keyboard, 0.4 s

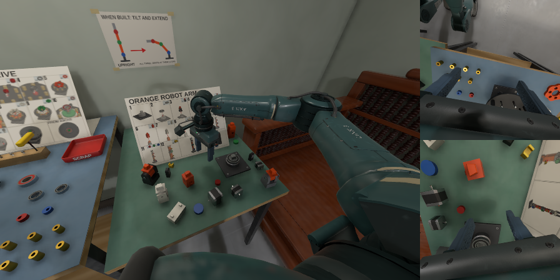R -22 381 402, 0 100 0, -65 0 76, 63. L -456 240 -6, 0 100 0, -93 0 -37, 110. Base. Head -22 38. Camera 482, 0 62 79, 100 0 0

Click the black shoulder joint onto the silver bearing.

R> a93 r12 s22 q14
